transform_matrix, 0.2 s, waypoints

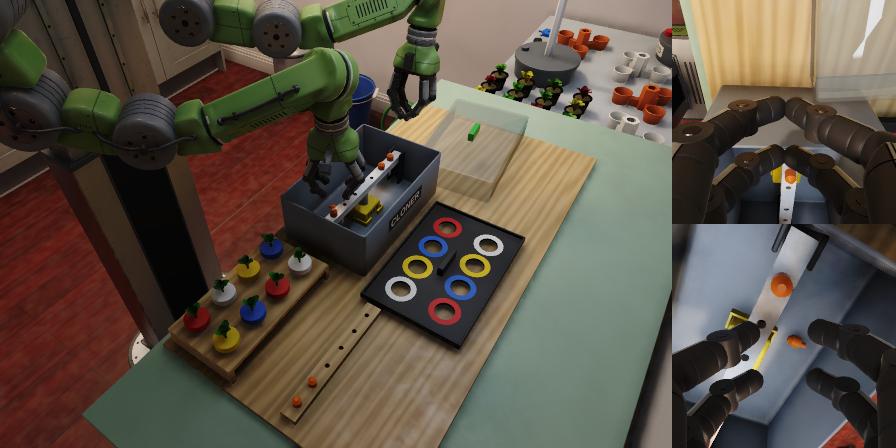R 408 132 131, -5 8 -100, -89 -46 0, 30, tips 18 -22 146, 18 23 146, -18 23 146, -18 -23 146. L 417 398 159, 0 -22 -98, 100 1 0, 0, tips 18 7 145, 18 -6 146, -18 -6 146, -18 7 146. Base. Camera 857 -464 774, -43 56 -71, 82 58 -3
right matrix: 0.458 -0.888 -0.046 0.408 -0.884 -0.460 0.083 0.132 -0.095 0.003 -0.995 0.131; gripper: 0.030; thumb: 0.018 -0.022 0.146; index: 0.018 0.023 0.146; middle: -0.018 0.023 0.146; ring: -0.018 -0.023 0.146
left matrix: -0.006 1.000 0.005 0.417 0.976 0.006 -0.216 0.398 -0.216 0.003 -0.976 0.159; gripper: 0.000; thumb: 0.018 0.007 0.145; index: 0.018 -0.006 0.146; middle: -0.018 -0.006 0.146; ring: -0.018 0.007 0.146
base: 0.000 0.000 0.000

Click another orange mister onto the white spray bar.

right matrix: 0.589 -0.805 -0.075 0.402 -0.799 -0.593 0.101 0.138 -0.126 0.001 -0.992 0.132; thumb: 0.018 -0.023 0.147; index: 0.018 0.024 0.146; middle: -0.018 0.022 0.146
left matrix: -0.006 1.000 0.005 0.415 0.978 0.007 -0.208 0.420 -0.208 0.004 -0.978 0.161; thumb: 0.018 0.006 0.144; index: 0.018 -0.004 0.145; middle: -0.018 -0.003 0.144; ring: -0.018 0.004 0.145
